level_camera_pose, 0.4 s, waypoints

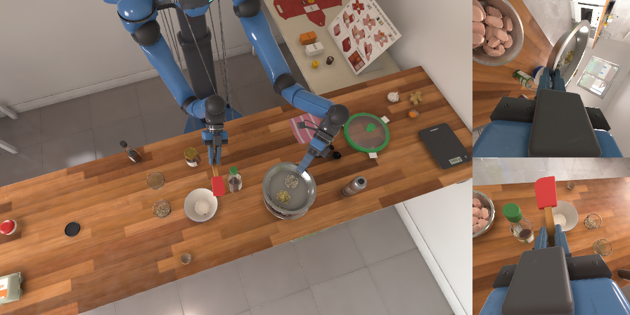R -105 981 388, -5 64 -77, -94 -30 -18, 17. L 222 908 328, -50 56 -66, -33 -83 -45, 9. Base. Camera 1214, -2 92 38, 100 2 0
R474745347495564423406470482017 L555727332450556434467417455009 B500500500

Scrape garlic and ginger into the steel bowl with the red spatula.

R473745347495564423406471482000 L554727332450556434467417455000 B499503501
